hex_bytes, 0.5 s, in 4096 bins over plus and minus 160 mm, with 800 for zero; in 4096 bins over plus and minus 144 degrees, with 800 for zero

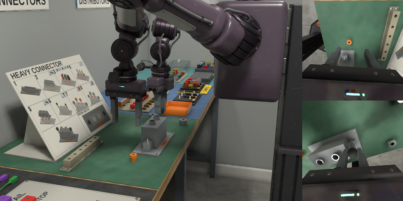R 32 364 1225, 0 100 0, 53 0 85, 24. L -73 333 1007, 0 100 0, -93 0 38, 63. Base. Camera 464, 0 26 97, 100 0 0

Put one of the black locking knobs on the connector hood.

7FF7FC8047FD800B7FFFF8007FC7FC8008008006D9800800800
